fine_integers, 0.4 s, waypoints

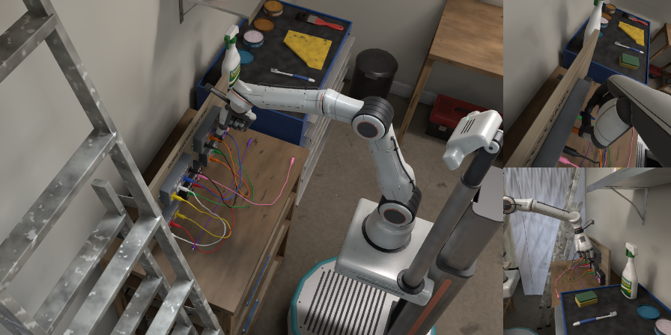R 721 -65 193, 29 32 -90, 1 -94 -33, 0, tips 25 53 155, 26 78 157, 9 64 89, -14 61 80, -31 59 72. Base. Camera 177 1174 1737, 20 -58 -79, -92 -38 5
72061,-6507,19286,-27718,592,-4125,0,2510,5335,15497,2629,7784,15711,907,6413,8891,-1403,6071,7967,-3146,5910,7232,0,0,0

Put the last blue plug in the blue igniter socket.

73137,-6494,19486,-27786,731,-3849,2,3017,8194,13749,3210,5030,13767,904,6445,8967,-1425,6099,8032,-3028,5850,7287,44,32,-1
